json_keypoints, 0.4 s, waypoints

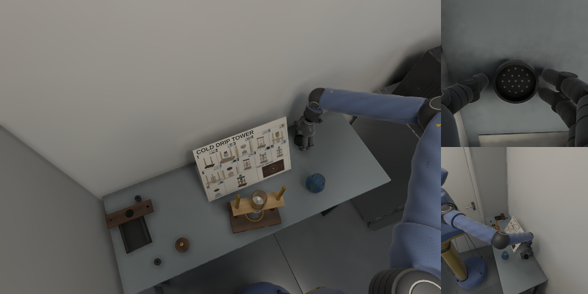R 693 -660 26, 0 0 -100, -95 31 0, 76, tips 0 -50 177, 15 49 178, -15 48 178. Base. Camera 322 87 1342, 39 -25 -89, -56 -83 -1
{"arm": {"points": [693.6, -659.1, 146.1, 738.6, -674.6, 26.0, 647.4, -644.8, 26.3], "thumb": [0.0, -50.0, 176.9], "index": [15.2, 48.5, 178.2], "middle": [-15.2, 48.3, 177.8]}, "base": [0.0, 0.0, 0.000]}

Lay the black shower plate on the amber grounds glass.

{"arm": {"points": [693.2, -659.7, 143.9, 738.5, -674.7, 23.8, 646.9, -645.7, 24.0], "thumb": [0.0, -50.3, 176.9], "index": [15.2, 49.3, 178.0], "middle": [-15.2, 48.6, 177.8]}, "base": [0.0, 0.2, 0.000]}
